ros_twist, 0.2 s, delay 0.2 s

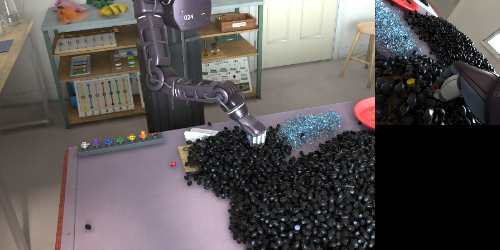R 561 -66 29, 0 6 -100, 93 37 2, 3, tips 12 27 105, 13 49 107, 5 37 60, -8 34 53, -18 33 49. Base. Camera 1402 -781 733, -76 42 -49, 52 85 -7

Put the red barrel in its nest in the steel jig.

twist: {linear: {x: 0.004, y: 0.000, z: 0.019}, angular: {x: 0.00, y: 0.00, z: 0.00}}
gripper: {position: 0.000}
thumb: {thumb_x: 0.000, thumb_y: 0.000, thumb_z: 0.000}
index: {index_x: 0.000, index_y: 0.000, index_z: 0.000}
middle: {middle_x: 0.000, middle_y: 0.000, middle_z: 0.000}
ring: {ring_x: 0.000, ring_y: 0.000, ring_z: 0.000}
little: {little_x: 0.000, little_y: 0.000, little_z: 0.000}
cmd_vel: {linear: {x: 0.000, y: 0.000}, angular: {z: 0.00}}
